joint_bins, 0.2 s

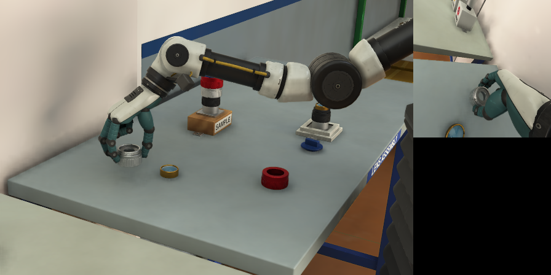R joints 50 -5 53 12 -68 -24, 680 -139 57, 0 0 -100, 90 44 0, 44, tips 15 17 124, 24 76 125, 6 76 125, -9 40 60, -21 40 54. Torso joints 386. Base. Camera 450 1071 575, 6 -93 -36, -100 -8 4

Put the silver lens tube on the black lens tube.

135 142 129 164 104 82 77 128 128 128 128 128 128 128 128 128 128 128 128 128 128 127 128 128 128 128
